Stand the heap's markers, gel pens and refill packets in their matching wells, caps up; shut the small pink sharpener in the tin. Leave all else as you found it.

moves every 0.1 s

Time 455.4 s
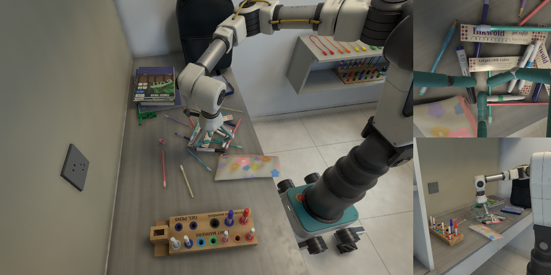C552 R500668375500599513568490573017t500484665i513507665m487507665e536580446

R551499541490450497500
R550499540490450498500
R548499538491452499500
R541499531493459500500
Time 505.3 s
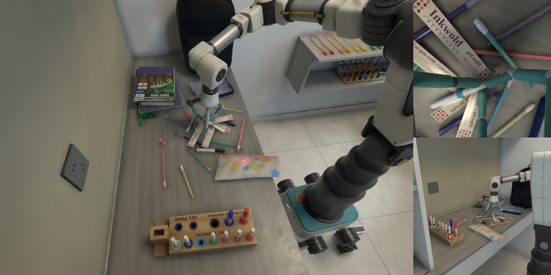C552 R491672404487599507500493600009t500490667i509506667m490506667e556582466

R502445494498495503500e507480510
R503439487495490508500e514476516
R506440476491483522500
R508444465487476535500t500501500
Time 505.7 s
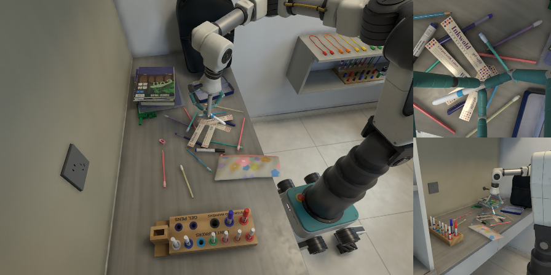C552 R490654400478597501491497600009t500490667i509506666m490506668e560574471

R509449451483471539500
R509454438481468537500
R505467428480468531500
R503480423479468526500
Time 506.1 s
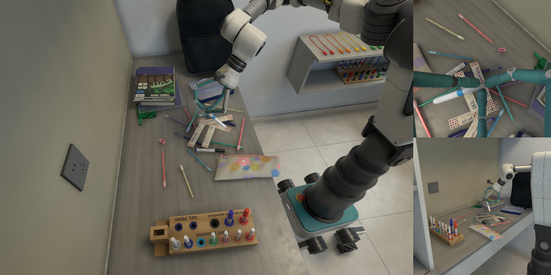C552 R490638380444578470458505591009t500490667i509505666m490506667e572569479

R502492423479470522500
R501499425480471520500t500502499i499500500m502498498
R500503428481473519500
R500504432483474518500e472520480
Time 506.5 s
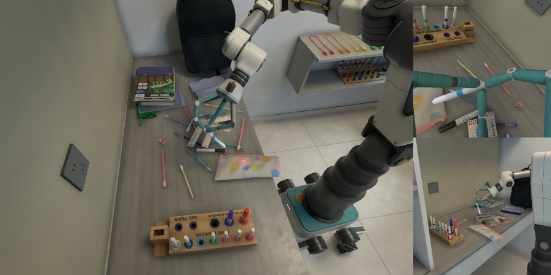C552 R489635353444553437429509570009t500490667i509506667m489506667e569575476

R500503443486479515500e470511479
R499501456489484513500e467494478
R499501466491489511500
R500501465492488511500
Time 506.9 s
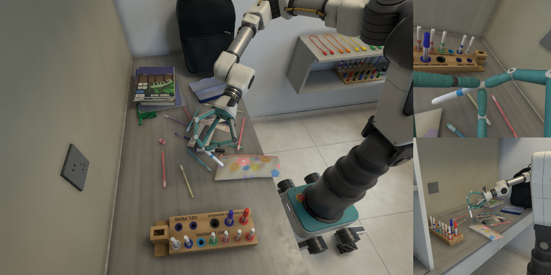C552 R488634336452535419415505552009t500490667i509506667m489506667e559577470

R500502459491486512500
R499502450490482516500i500499500m502497498
R499503442489478519500
R499503437489476522500e449504437
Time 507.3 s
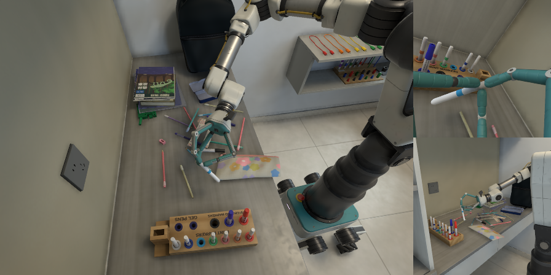C552 R488634323461521410408497539009t500490667i509506667m489506667e544574457

R498502435490475524500
R498503436492474524500
R498502437495472524500
R499503439496475522500
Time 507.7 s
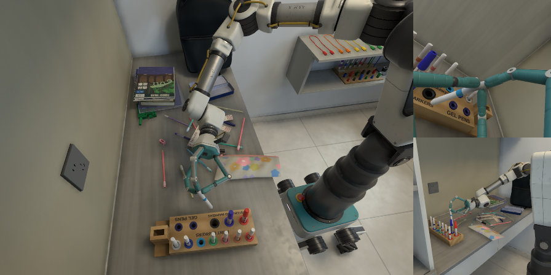C552 R488635300490503401405471509009t500490667i509505667m489506667e528576433

R499504440497480520500
R502506447496487515500
R503505456
R504504468498498505500
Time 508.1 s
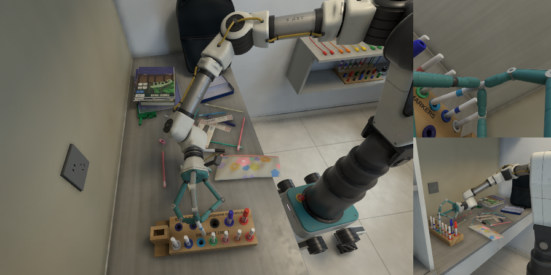C552 R489636281509499400412453493009t500490667i509505667m489506667e521580412

R503503479499500502500
R502501488
R501500494500501500500
hold
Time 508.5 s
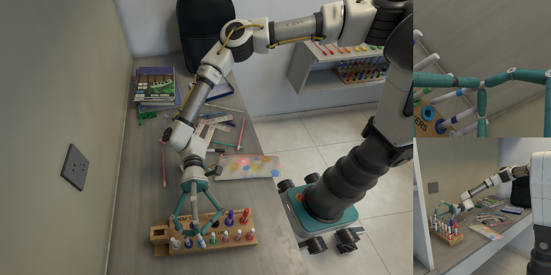C552 R489637276509498400413451493009t500490667i509505667m489506667e521582408

hold
hold
R501500499502500502500
R502500499504500504500
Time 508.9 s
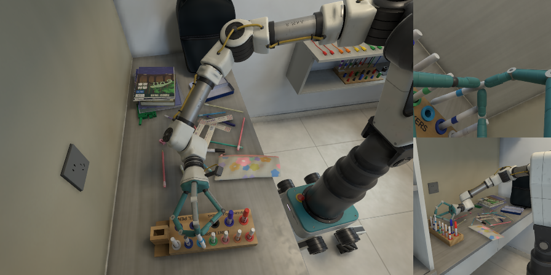C552 R489638276509499400413451493009t500490667i509505667m489506667e521582408

R502500499508500506500
R502500500510499508500
R502500500510499508500
R502500500509499507500
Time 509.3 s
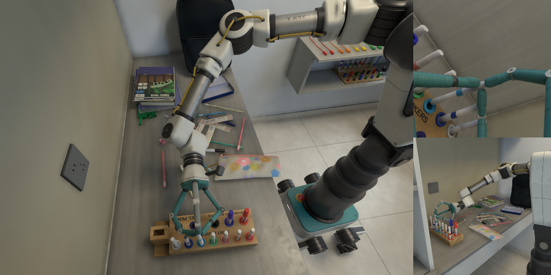C552 R489639276509510401417445487009t500490667i509505667m489506667e520576408

R502500499
hold
hold
hold
hold
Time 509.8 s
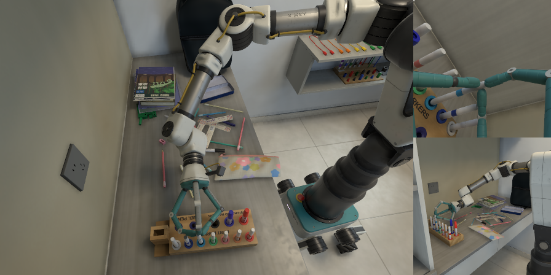C552 R489639276509514401419444485009t500490667i509505667m489506667e519573408

hold
R502499499
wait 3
R501499498
hold
R501499498
R501500498
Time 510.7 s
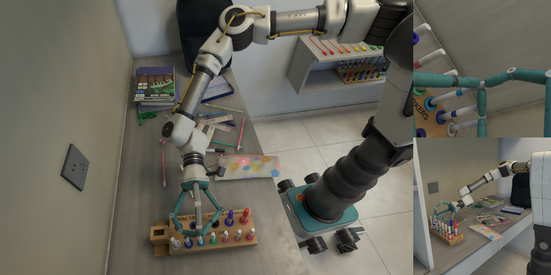C552 R490639275509514401419444485009t500490667i509505667m489506667e519573408

R501502499
R501504500499500500500e500505496
R501505501e500505495
R501506501498500500500e500505494
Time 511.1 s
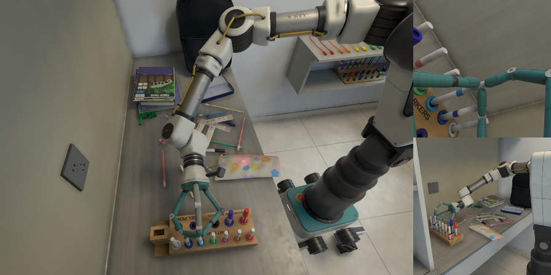C552 R490640275509513401419444485009t500490667i509505667m489506667e519574407

R500506501e500505494
R501506500498500500500e500506494
R501506500
R501506500
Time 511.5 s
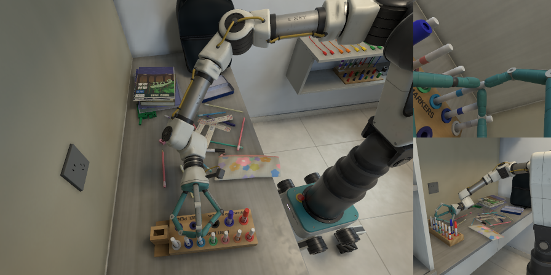C552 R489643276509511401419443486009t500490667i509505667m489506667e519575405

R501505501499500500500
R501505501498500500500
R501505501
R501504500t500501499m501499499
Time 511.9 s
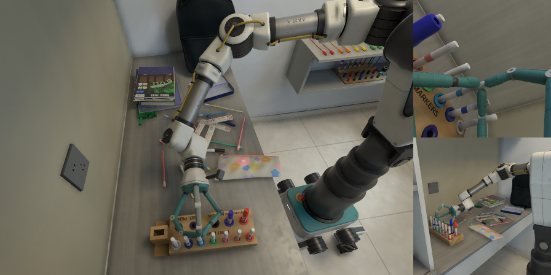C552 R489644276509510401419443487009t500490667i509505667m489506667e519578405

Rt500501500m501500500
Rt500499500i501501500m499501500
Rt500498500i502501500m498501500
Rt500497500i503501500m497501500
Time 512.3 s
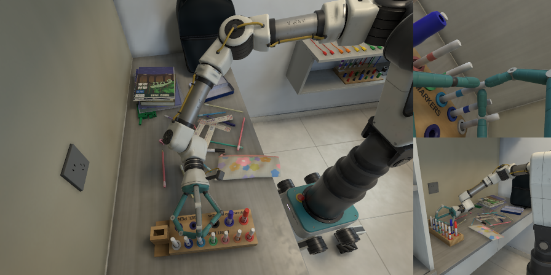C552 R489645276509509401419443487012t500489667i510506667m488507667e519578404

Rt500494500i504502500m496502500
Rm498502500
Rm499501500
hold
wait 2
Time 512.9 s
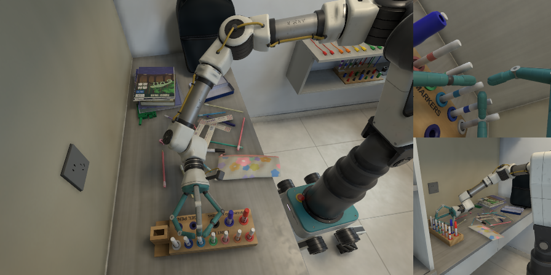C552 R489645276509509401419443487021t500483667i514508667m485509667e519578404

hold
R501498504
R500497509
R499495517
R499494524
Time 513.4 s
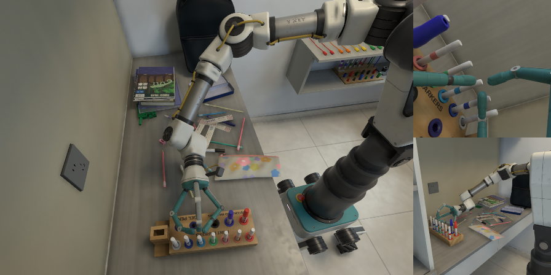C552 R489645280509509401419443487021t500483667i514508667m485509667e520578407

R498492529501501499500
R499492532502502497500
R500492531504505493500
R501495530507508490500t500497500i503502500m497501500
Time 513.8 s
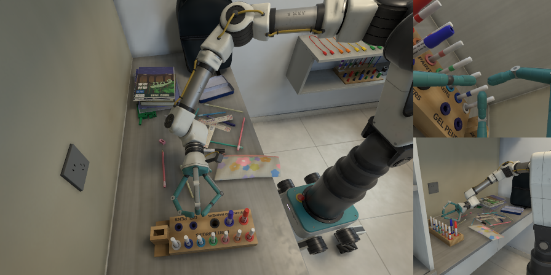C552 R488643290506511401416447489021t500483667i514508667m485509668e521573415

R502496533510512484500t500492500i508505500m493504500
R503496539512517480500t500490500i509506500m491505500
R505495546512522475500
R506496551512526472500m497502500
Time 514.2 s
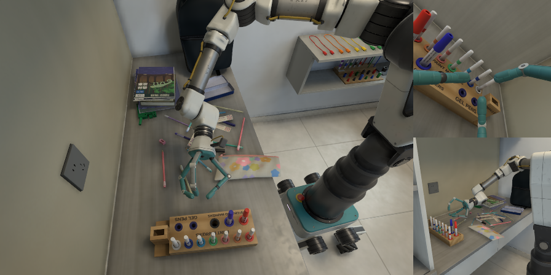C552 R488643301493522403406466499041t500473667i523514667m476513668e525564429

R506496554510529469500
R505496556507531468500
R505497556504533467500
R505497557502534466500
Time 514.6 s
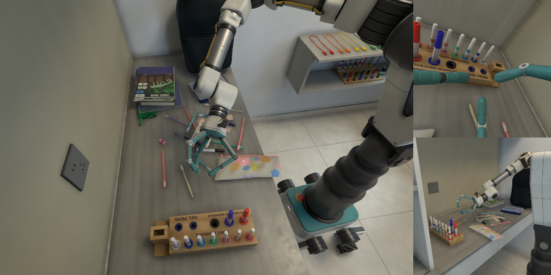C552 R488643323469538413407504536043t500472667i524514667m476514668e535558448

R505497556500535465500
R505497556498535464500
R505497557497536464500
R504497557497537463500
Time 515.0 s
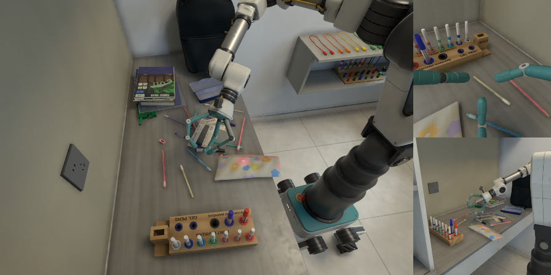C552 R488643343455552428437539568043t500472667i524514667m476514668e552565466

R503496557497539462500
R501496556497540461500
R501496556497542460500
R500495555498543460500
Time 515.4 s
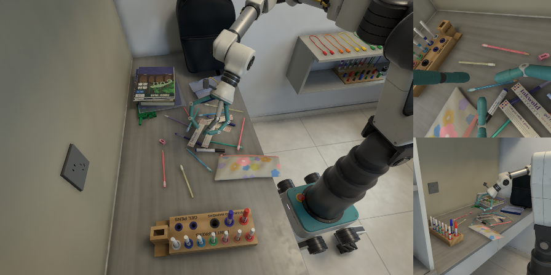C552 R488643363453571447495558581043t500472667i524514667m476514668e564565475

R499495555500545460500
R498495554502546461500
R498495553505548462500
R498498552508548464500
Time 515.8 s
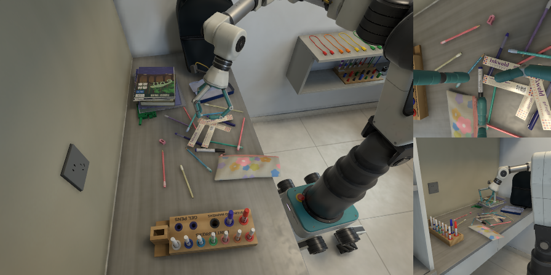C552 R489643383467589469559545567043t500472667i524514667m476514668e566563476

R497505549510547467500e477491485
R497515544512544471500
R497528538512539477500
R498539530512531482500
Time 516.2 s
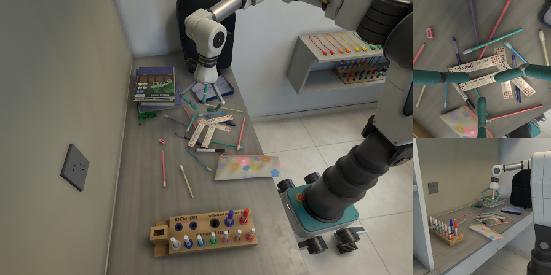C552 R489648398487598489592517536043t500472667i524514667m476514668e558561471

R500546521509522488500
R500546513506514493500
R501538507504508497500
R501527503
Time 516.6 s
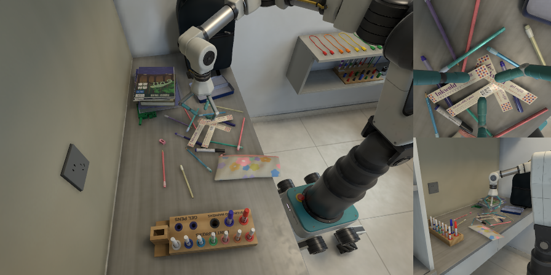C552 R489665404497600499599503516043t500472667i524514667m476514668e552565466

R501515501
hold
R502501499
hold
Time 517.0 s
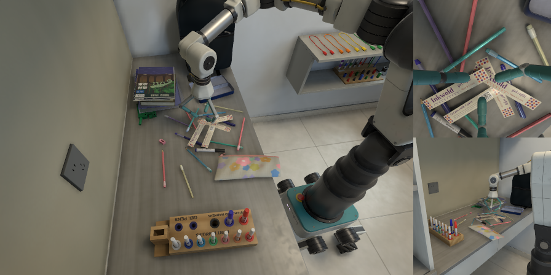C552 R489667405497600500599503515043t500472667i524514667m476514668e551566465

hold
hold
R501501499
R500504500
R500510500
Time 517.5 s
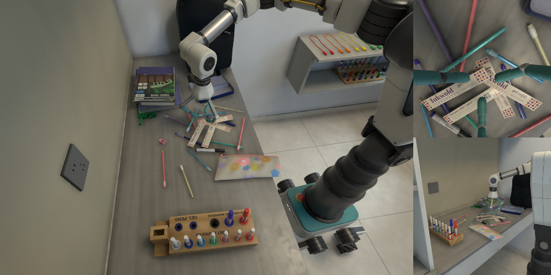C552 R489669405497600499599503515043t500472667i524514667m476514668e551566465

R500515500
R500519500
R500520500e496505496
R501517500
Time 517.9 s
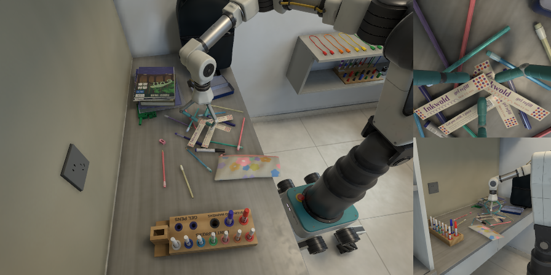C552 R489675405497600500599503515043t500472667i524514667m476514668e550568464

R501511499
R501505499
hold
hold
